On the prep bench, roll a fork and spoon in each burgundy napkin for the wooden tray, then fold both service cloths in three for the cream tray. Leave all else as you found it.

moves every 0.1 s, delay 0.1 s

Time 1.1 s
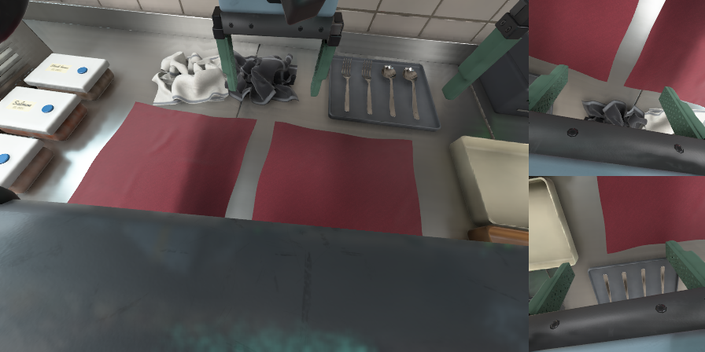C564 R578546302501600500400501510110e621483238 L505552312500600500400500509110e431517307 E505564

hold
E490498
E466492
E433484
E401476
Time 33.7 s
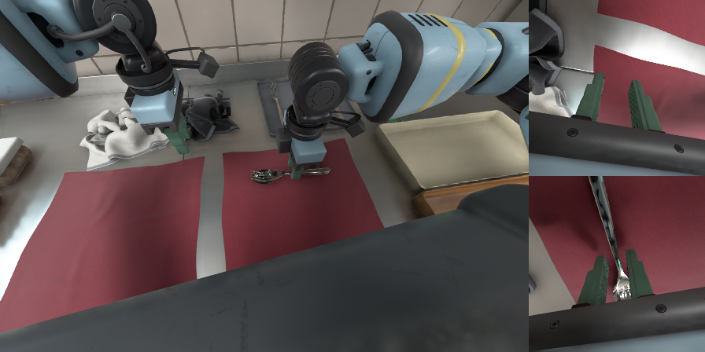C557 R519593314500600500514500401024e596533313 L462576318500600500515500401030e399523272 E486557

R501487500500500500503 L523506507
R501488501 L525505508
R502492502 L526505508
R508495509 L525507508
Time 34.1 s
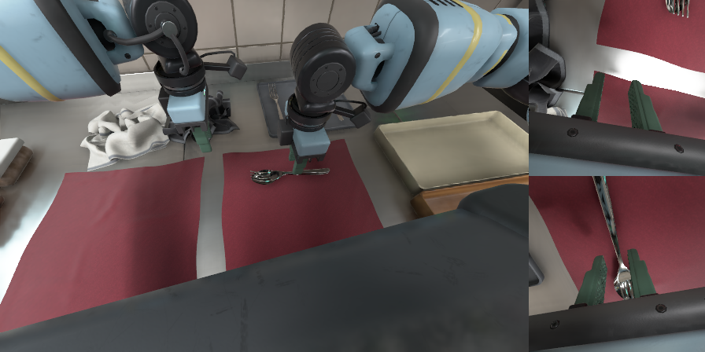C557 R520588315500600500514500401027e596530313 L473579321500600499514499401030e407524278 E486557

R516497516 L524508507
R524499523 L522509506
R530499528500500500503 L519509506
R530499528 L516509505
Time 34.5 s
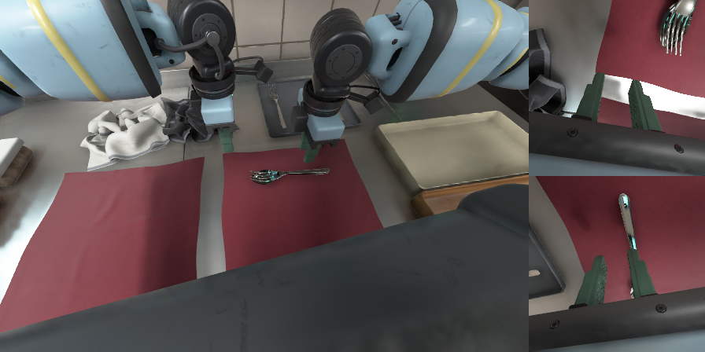C557 R528587323500600500514500401027e602531310 L483582324500600499515500401030e417526282 E486557

R527500525 L513509504
R520501519 L510510503
R513502513 L508510503
R508505508 L506510502
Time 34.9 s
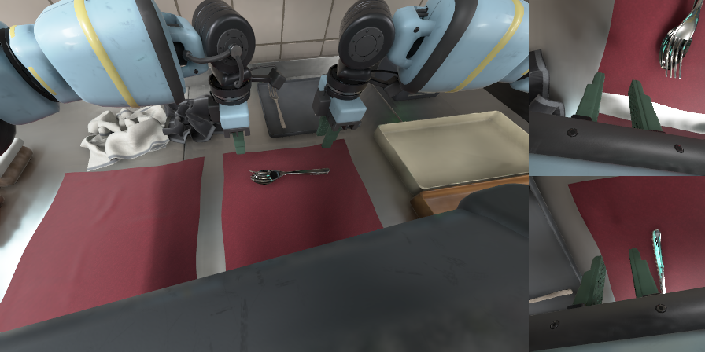C557 R539587332500600500514500401030e610533306 L488587326500600500515500401030e423528284 E486557

R505508505e502500499 L505510502
R503509504 L503509501e504503502
R502507503 L501507501
hold
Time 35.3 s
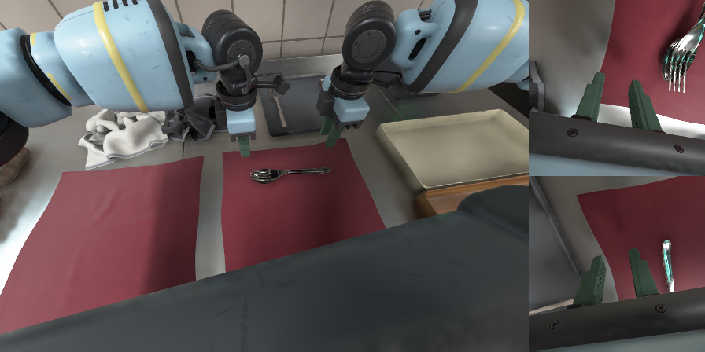C557 R541589334500600500514500401030e612532304 L490589326500600500515500401030e425529285 E486557

R500502500
hold
hold
R500503499 L501503500
R500506498 L501506500
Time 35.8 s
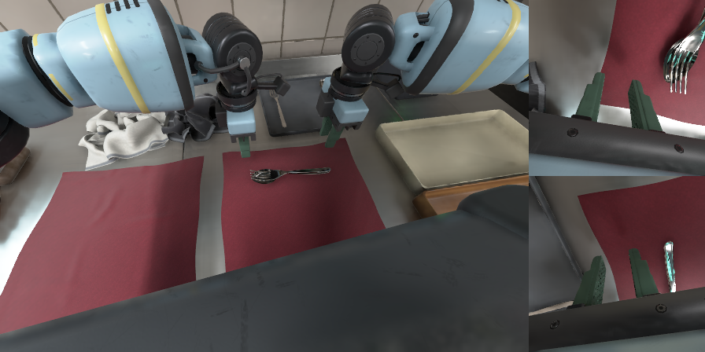C557 R541590334500600500514500401030e612532304 L490590326500600500515500401030e425529285 E486557

R501508498 L500508500
R501508499 L500509500
R500508499 L500509499500499500500
R500508499 L500508500
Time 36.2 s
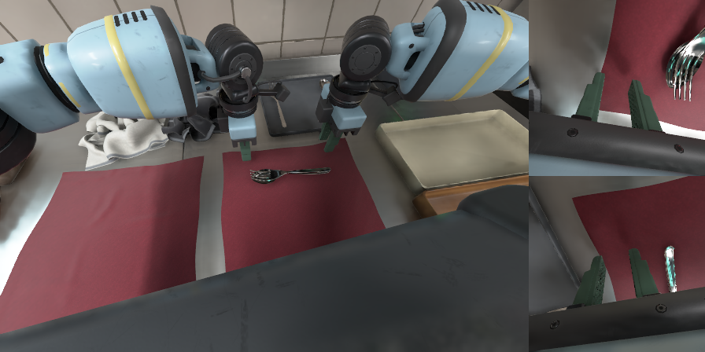C557 R541593334500600500514500401030e612534304 L491594326500600500515500401030e425531285 E486557

R500507499 L499506500
R500506500 L500505500
R500504500 L500504500
R500503500 L500504500
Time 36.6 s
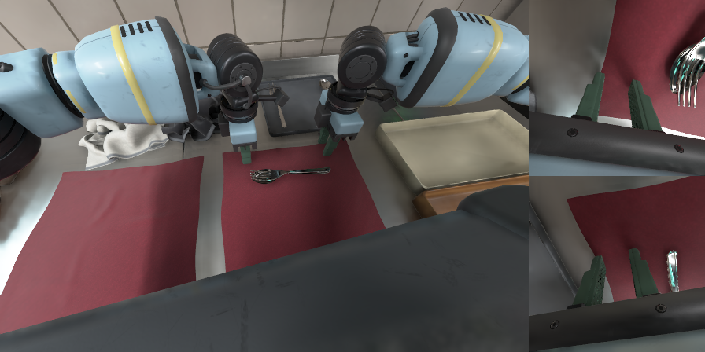C557 R541596333500600500514500401030e612535304 L490596326500600500515500401030e425533285 E486557

hold
hold
hold
R500501500 L500501500
R500502500
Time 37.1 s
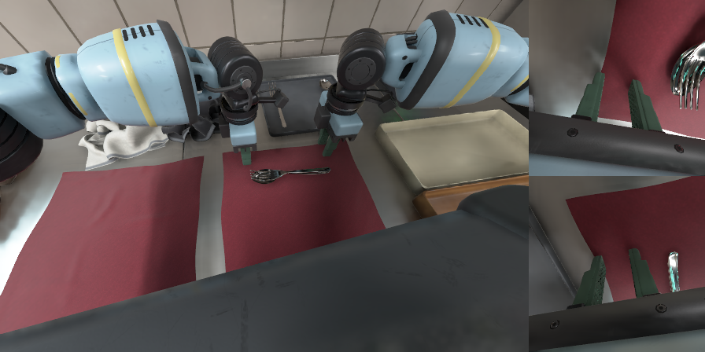C557 R541597333500600500514500401030e612535304 L490597326500600500515500401030e425533285 E486557

L500501500
hold
hold
R500501500 L500501500
R500502500 L500502500
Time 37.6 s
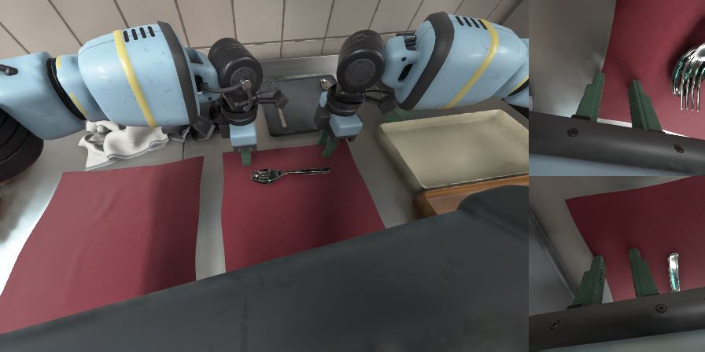C557 R541597333500600500514500401030e612536304 L490597326500600500515500401030e425533285 E486557

hold
hold
hold
R500501500
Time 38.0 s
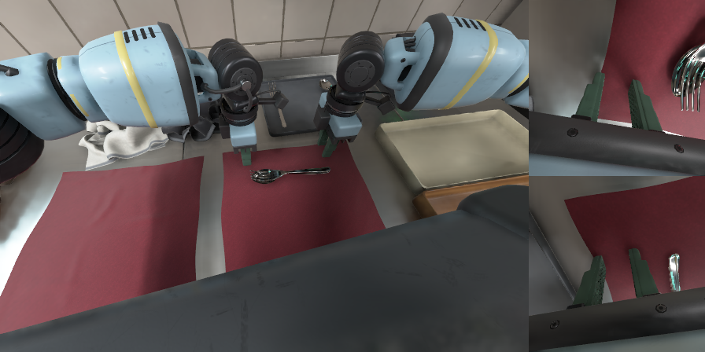C557 R541598333500600500514500401030e612536305 L490598326500600500515500401030e425533286 E486557

R500502500
hold
hold
hold
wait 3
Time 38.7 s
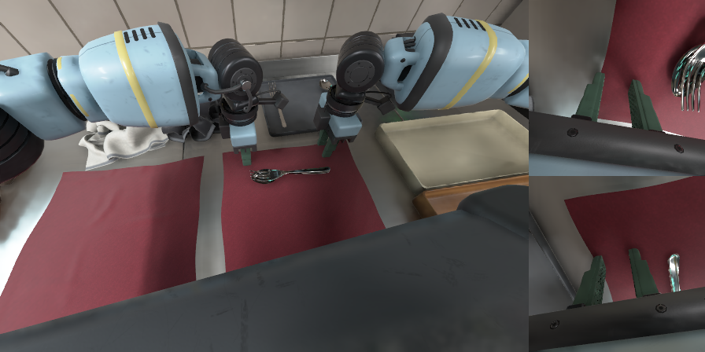C557 R541598333500600500514500401030e612536305 L490598326500600500515500401030e425533286 E486557

R500502499500500500494 L500501499500500500494
R500502498500500500490 L500501498500500500490
R501502498 L500501498500500500494
R501502497500500500492 L501501498500500500491
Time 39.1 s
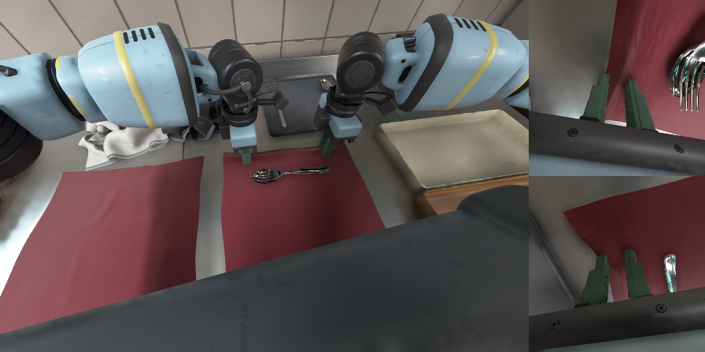C557 R541598333500600500514500401020e612536305 L491598326500600500515500401018e425533285 E486557

R501502497 L501501498
R501502498500500500496 L500501497499500500497
R501502498 L500501497
R501502497500500500495 L500501498500500500495
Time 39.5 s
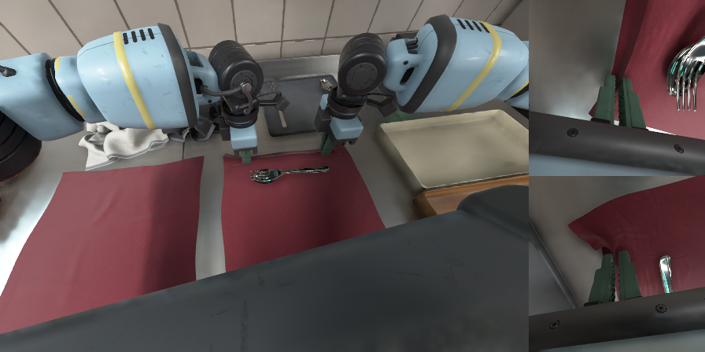C557 R542598332500600500514500401007e613536304 L491598325500600500515500401007e425533285 E486557

R501502497 L500501498
R500502497 L500501498
hold
hold
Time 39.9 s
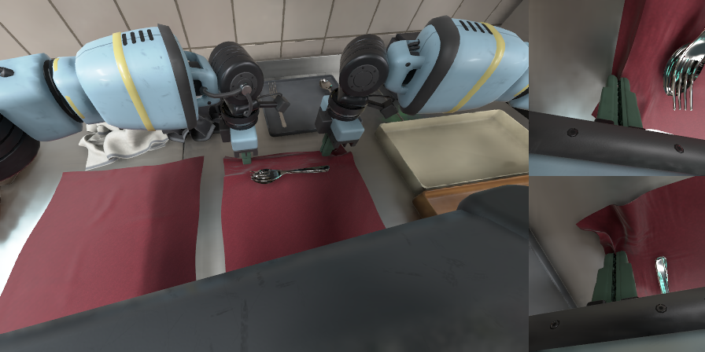C557 R542598331500600501514501401002e614536304 L491598324500600500515500401002e424533285 E486557

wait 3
R501499499501500500500 L500498499501500500500
R501495499502500500500 L500494499503500500500
R500491498504500501500 L500491498504500501500
R500490497505500501500 L500490497504500501500
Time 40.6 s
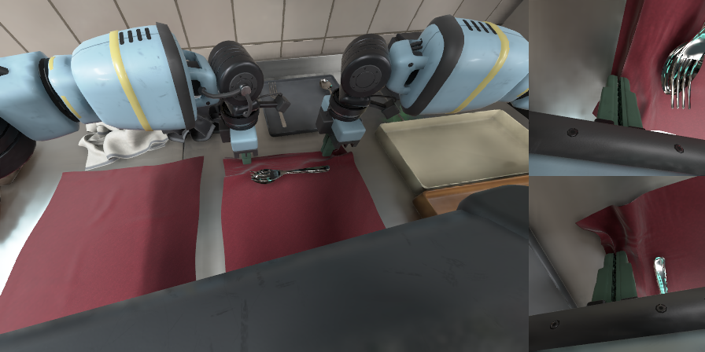C557 R542597330500600502514502401002e614536303 L491597323500600502515502401002e424532285 E486557

R501490496505500501500 L501489496505501501500
R501491496505500501500 L501490496506500501500
R501492495506500501500e505492495 L501491495507500501500
R501492494507500501500e507493494 L501491494507500501500
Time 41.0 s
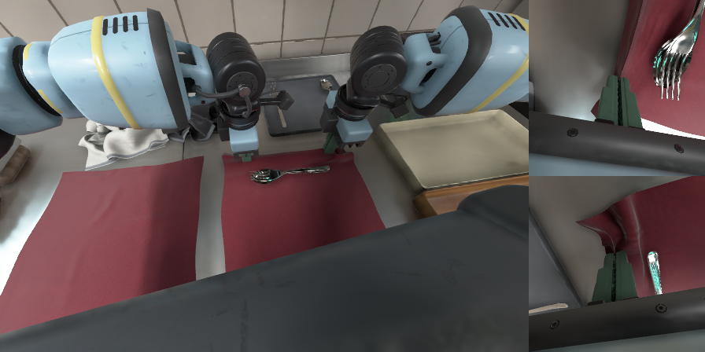C557 R542593329498599510514510402002e617534301 L491592322498599510515510402002e422528284 E486557

R501493493508500501500 L501492492507500501500
R502496492507500501500 L501494492507500501500
R502496493506500501500 L501495493506500501500
R501497494505500500500 L501497494505500501500
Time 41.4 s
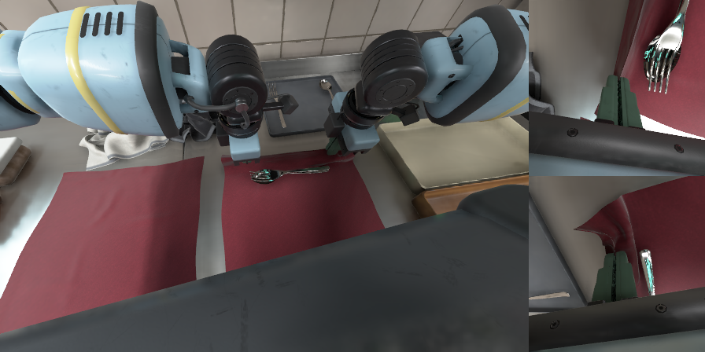C557 R542590326497598520514520403002e620533299 L492589319497598520515520403002e420524283 E486557

L501498497
L500499499
hold
hold
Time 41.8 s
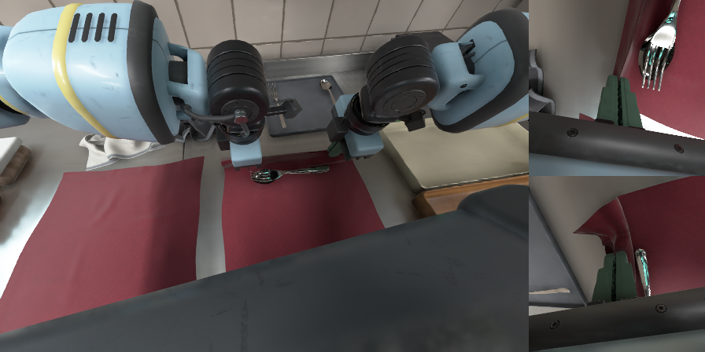C557 R543589324496597525514526404002e621533298 L492588317496597525514526404002e420523283 E486557

hold
R499500500 L499501501
R498500501 L497501501 B499499499
R496500502 L496500502 B497498499
R495500503 L495500502 B496496499
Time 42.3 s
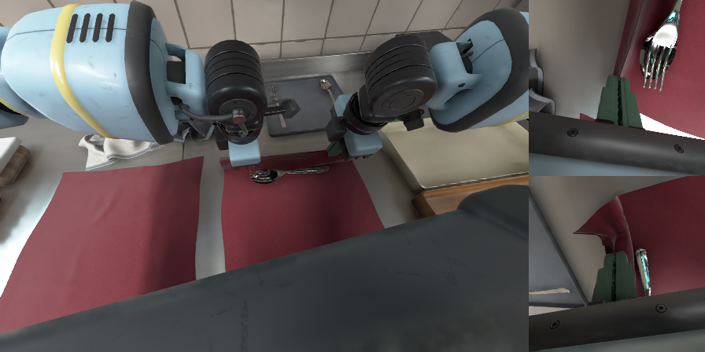C557 R542589325497597525514525404002e620533299 L491588317496597525514525404002e420523282 E486557

R494500504 L494500502501499500500 B496496498
R493500505501499501500 L493500504 B495495497
R491500505 L490500505 B494494497
R490500505500499500500 L489500505 B493494497
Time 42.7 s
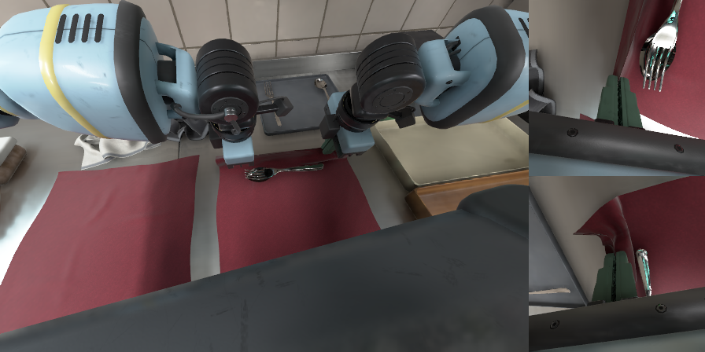C557 R539589326496597526515526405002e617533301 L488588319496597526515526405002e417523282 E486557

R488500506 L489500505500499501500 B493493497
R486500507 L487500506 B492492497
R487500508500499500500 L486500506500499500500 B491491496
R486500508 L485500506 B490491496
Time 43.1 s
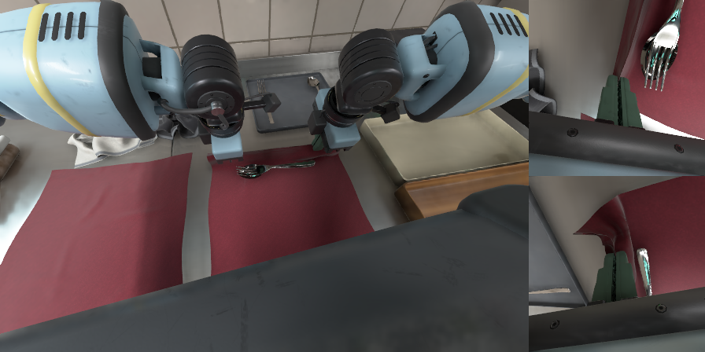C557 R533589329496597525516526405002e612532305 L483588321495597526516526405002e414523281 E486557

R484500508 L485500506500499500500 B490491496
R483500508500499500500 L483500507 B490490495
R483500509 L482500508500499500500 B489490495
R483500510e484495508 L483500508 B489489495
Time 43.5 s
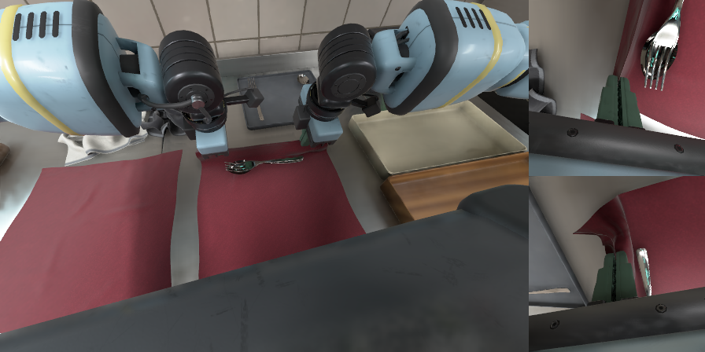C557 R526589333496597525517525405002e605532309 L476588324496597525517526405002e408524279 E486557

R482499509501499500500 L482500507500499500500 B489489495
R481499509 L481500508 B488489495
R481501510500499500500 L481500508500499500500 B488489495
R481500510 L481499508e491497494 B488489494
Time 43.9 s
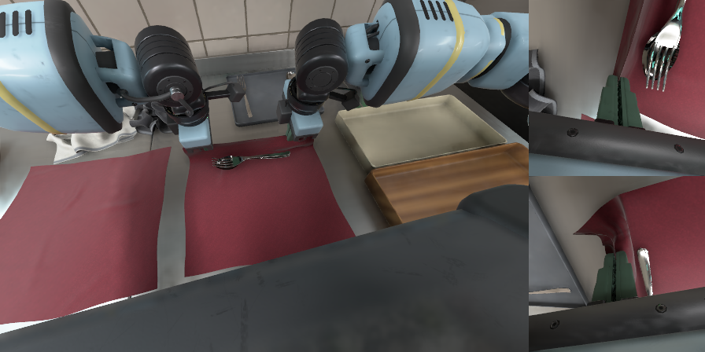C557 R518590338495597525518526405002e597531313 L467588328495597525519526405002e403525276 E486557

R481499509500499500500 L482500508500499501500 B488488494
R481500509 L482500507500498501500 B488488495
R482500509500499500500 L482500507 B488489495
R482500509501498501500 L481500507 B489490495
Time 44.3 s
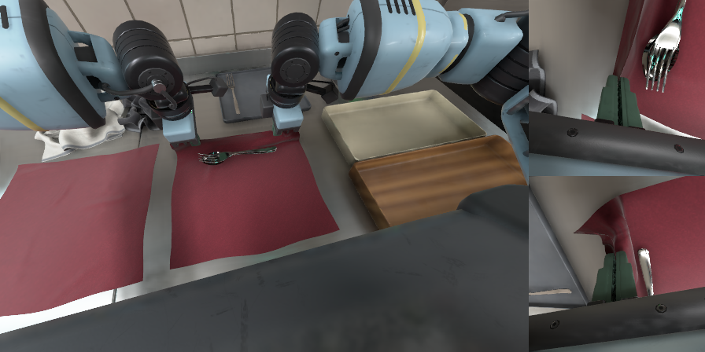C557 R509589342495597525520525405002e588531316 L459588331494597525521526406002e399525274 E486557

R482500508 L482500507500499500500 B489490495
R483500508500499500500 L483500507 B489490495
R484500508 L484500506500499500500 B490490496
R484500507 L485500505 B491490496
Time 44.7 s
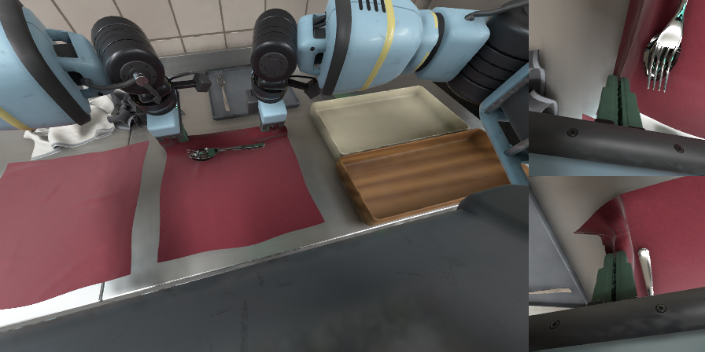C557 R503589345494597525521526406002e581532317 L453588334494597525522525406002e396525271 E486557

R485500507500499500500 L485500506501499500500 B491491496
R486500506 L487500506 B491492496
R487500505 L488500504500499500500 B492493496
R489500505e488498501 L489500503 B493494497
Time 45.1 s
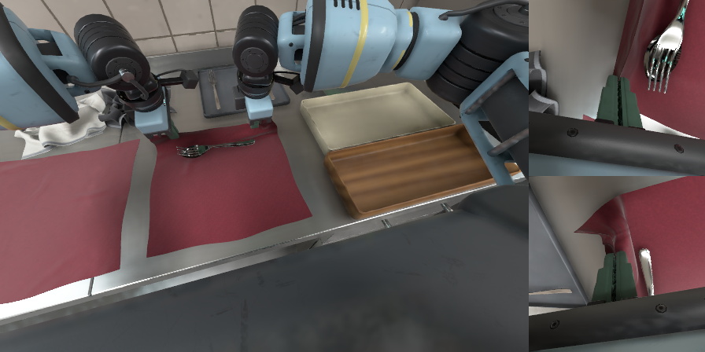C557 R495589348494597525523525406002e574532318 L445588337494597525523526406002e393526270 E486557

R490500505e491496500 L490501504 B494494498
R491499504501499500500 L491500504 B495495498
R493500503 L493499503 B496496498
R495502502 L495501501 B496497498
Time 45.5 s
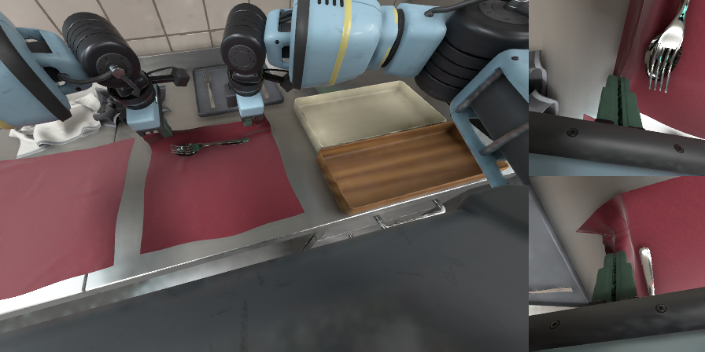C557 R491589350494597525523526406002e569532319 L441588338494597525523526406002e392527269 E486557

R496500502 L495501502500499500500 B497497499
R497499502 L497500501
hold
hold
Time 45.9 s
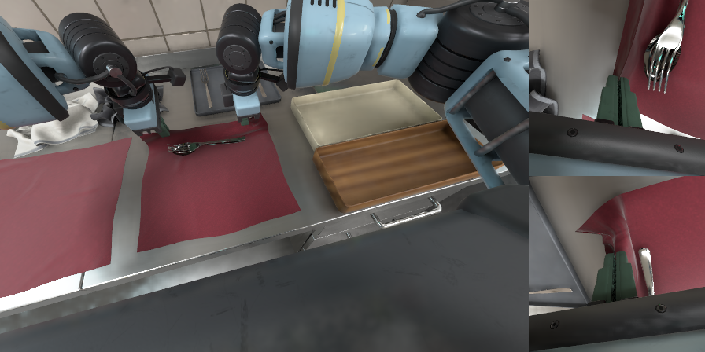C557 R490589351494596526523526406002e567532319 L440588339494597525524526406002e391527268 E486557

hold
hold
hold
hold
hold
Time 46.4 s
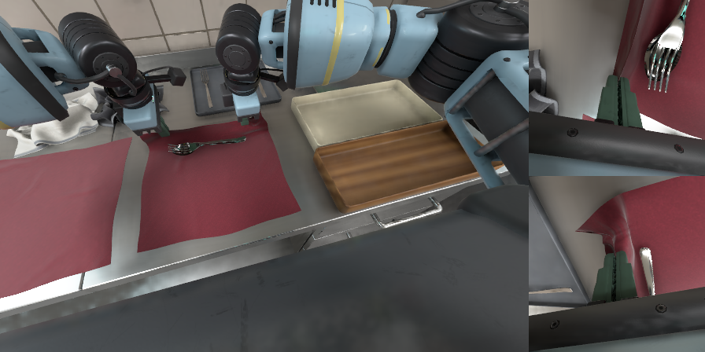C557 R490589351494596526523526406002e567532318 L440588339494597525524526406002e391527268 E486557

R501500498502500501500 L501500498502500501500
R501500495504500501500 L502500495505500501500
R502500493506500501500 L502499493506500501500
R502499493507500502500 L501499492507500502500
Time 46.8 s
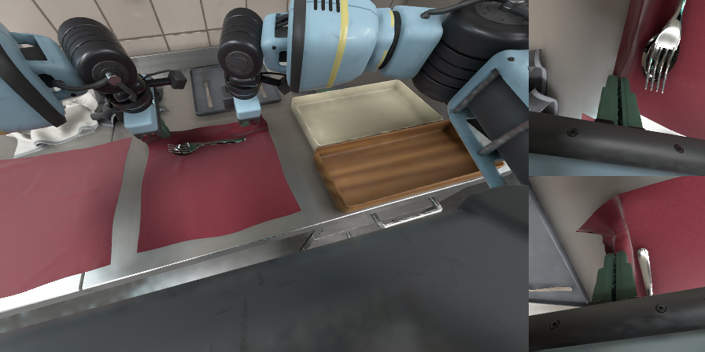C557 R490590350493595530523530408002e569532318 L440588337493595530524531408002e390527267 E486557

R502500493508499502500 L502499492508500502500
R502501492508499502500 L503499492509500502500
R502501491509499503500 L502500491509500503500
R503501490509500503500 L502500491509499503500
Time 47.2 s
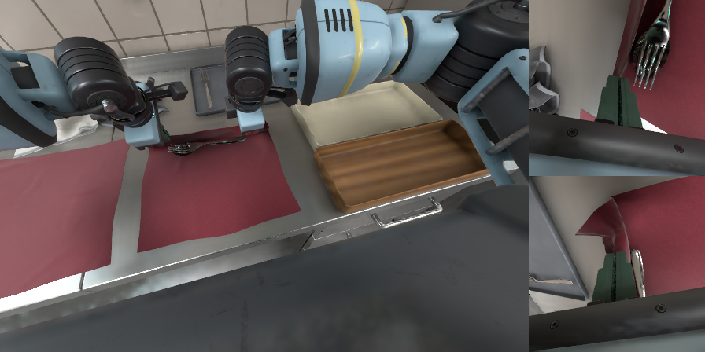C557 R491590347490591540523541412002e572531318 L441588334490591540523541412002e387526264 E486557

R503502491509500502500 L502500491509499503500
R503502492508500502500 L502501491509500503500
R502504492508500502500e503500500 L502503492508500502500
R502505492508500502500e501500500 L502504492508500502500e497502498
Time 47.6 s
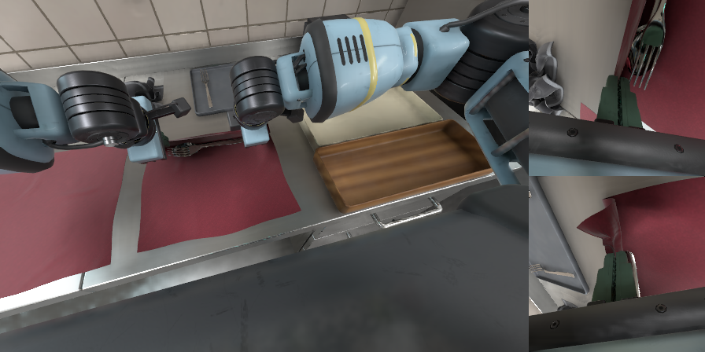C557 R492590342486584553521555419002e575532318 L442588330486583553521555419002e385526262 E486557

R502505493508500502500 L502504492508500502500e498501499
R502504494507500502500 L502504494507500502500e498502500
R502506494505500501500 L501506494505500502500
R501504495504500501500 L501503496505500501500
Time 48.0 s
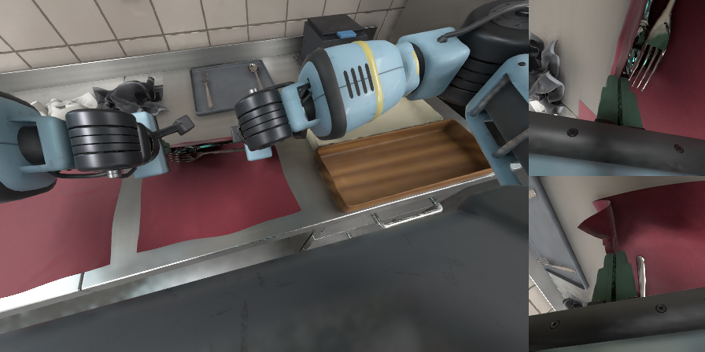C557 R493592339484577562520564426002e576532318 L443590326484577562519564426002e384527261 E486557

R500502497503500501500 L501501498
L500501499
hold
hold
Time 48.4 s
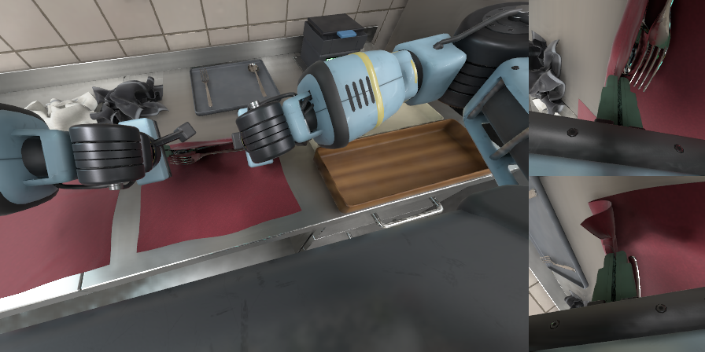C557 R493593338483574565519567428002e575534318 L443590325483574565519567428002e384529261 E486557

hold
R500499500501500500500 L500498500501500501500
R501497500502500500500 L500497500502500501500
R501497499503500501500 L500496499503500501500
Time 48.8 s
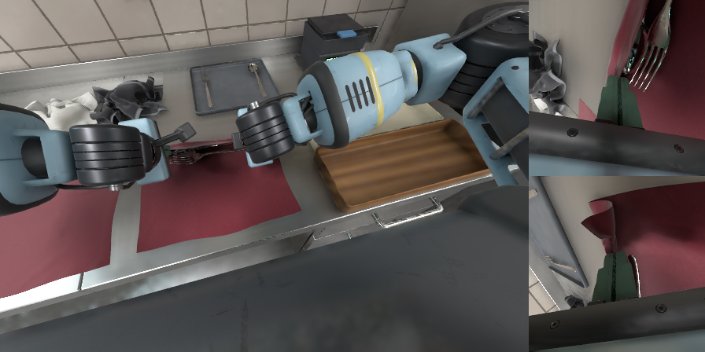C557 R493593338483574565519567429002e575534318 L443590325483574565519568429002e384528261 E486557

R501497498503500501500 L500496498503500501500
R501498497503500501500 L501496497503500501500
R501498497504500501500 L501497497504500501500
R501499496504501501500 L501499496505500501500
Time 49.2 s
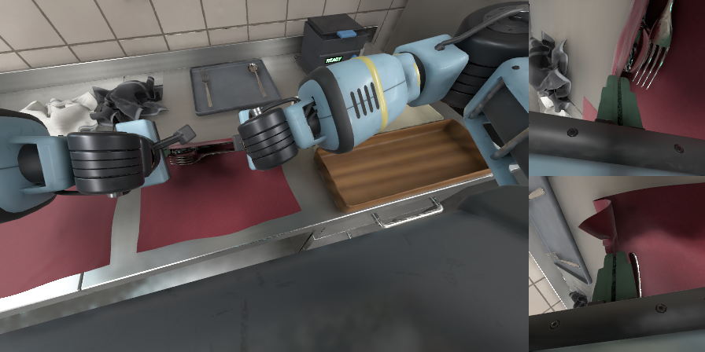C557 R493591337482571568518571432002e576533318 L444588325482571568518571431002e384528261 E486557

R501499495505501501500 L501499496505500501500
R501500495505500501500 L501499495505499501500
R502501495505500501500 L501500494505499501500
R502501495504500501500 L502501494504500501500
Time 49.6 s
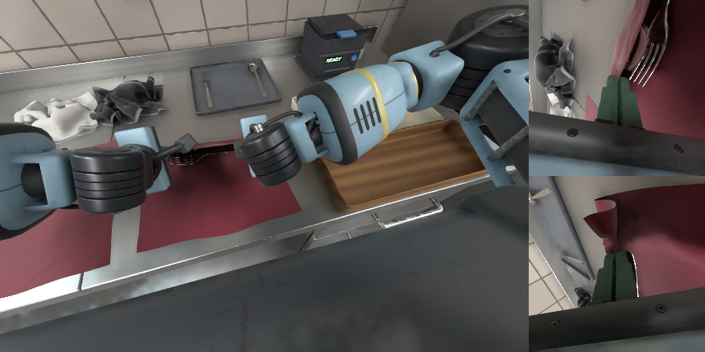C557 R494591335481565574517576437002e575534318 L444588322481565574517576438002e384530261 E486557

R501501496503500501500 L501501495503500501500
L500500497502500501500
hold
R501500500
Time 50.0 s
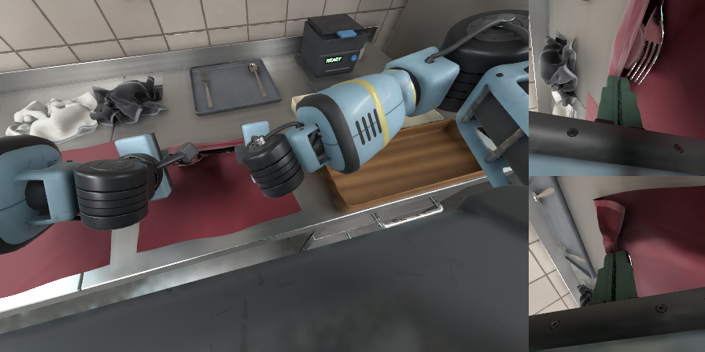C557 R494591334480562576516579440002e574536318 L445588320480561576516579441002e384531261 E486557

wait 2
R500500500
R500500499 L500500499
R501500498 L501500498
R501500497 L501501497
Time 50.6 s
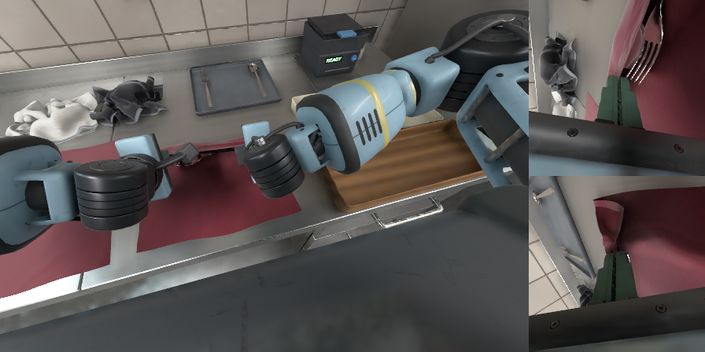C557 R494591333480562576516579440002e574536318 L445588320480561576516579441002e384531261 E486557

R501501496 L501501496
R501501496 L501501495
R501501496e499497500 L501501494
R502501496 L501501494
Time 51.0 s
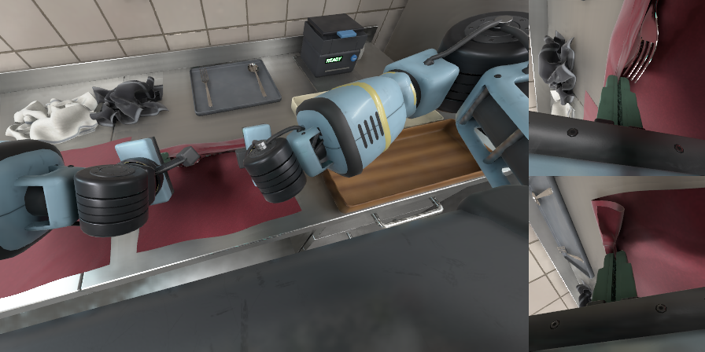C557 R495592332480562576516579440002e574536318 L445589318480561576516579441002e384531262 E486557

R502502495 L501502495
R502503495499500499500 L501503495
R501502496498500499500 L501502496
R501501497 L501503496
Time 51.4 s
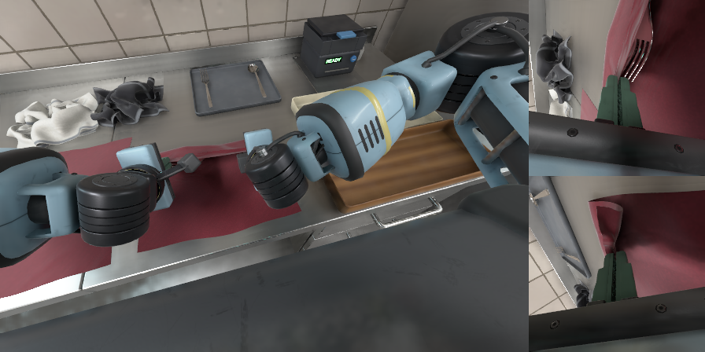C557 R495593330480562576516578440002e573536318 L446590316480561576516579441002e384532262 E486557

R501502497499500500500 L501503496
R501502498499500500500 L501502498
hold
hold
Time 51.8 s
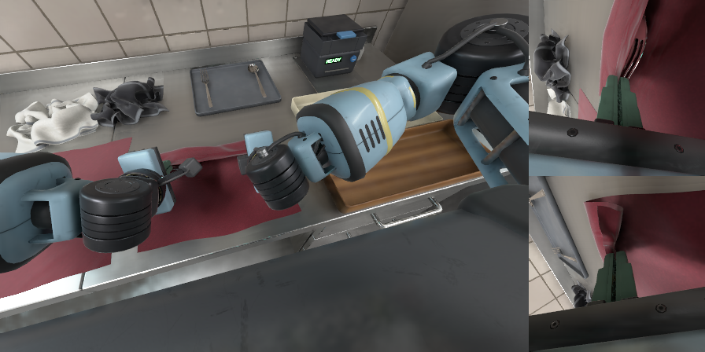C557 R495594329480564574516577438002e574537318 L446591315480561576516579441002e384533262 E486557

hold
R500500500500500500514 L500500500500500500514
R500498500 L500498500
R500497500500500500508 L500497499500500500507
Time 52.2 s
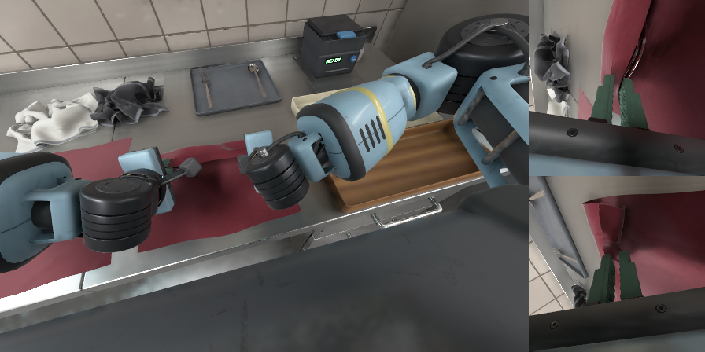C557 R495594329480564574516577438009e574537318 L446591315480561576516579441010e384533262 E486557

R501497498499500499500 L500497498499500500500
R501497496497500499500 L501497496497500499500
R501496495497500499500 L502497495496500499500
R501496494497500499500 L502497494495500499500
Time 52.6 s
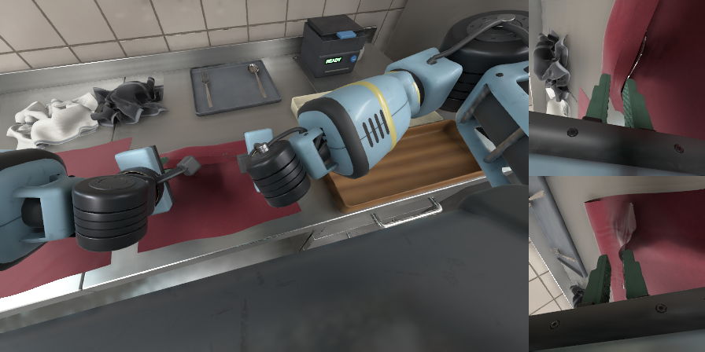C557 R496592328481566572517575436017e574536318 L446590314481564574516577438017e384532262 E486557

R502496494496500499503 L502496493495500499500e498491498
R502496494495500499500 L502496493495500498503e500491498
R502496493496500499500 L502496493494500498500
R502496493496500499500 L501496493495500499500
